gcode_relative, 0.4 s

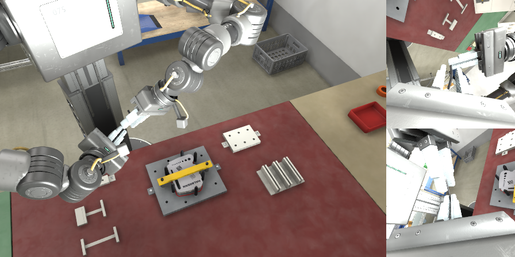R 426 -92 278, -57 74 -36, 74 27 -61, 4. L 432 -60 303, -34 -65 -68, 15 -75 65, 24. Camera 914 -244 911, -47 40 -79, 63 78 2

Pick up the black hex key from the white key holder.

T1 G91 G1 X0.0 Y0.0 Z0.0 A0.0 B0.0 C0.0 S0.4
T2 G91 G1 X-0.5 Y-1.2 Z-0.6 A0.0 B0.0 C0.5 S0.0
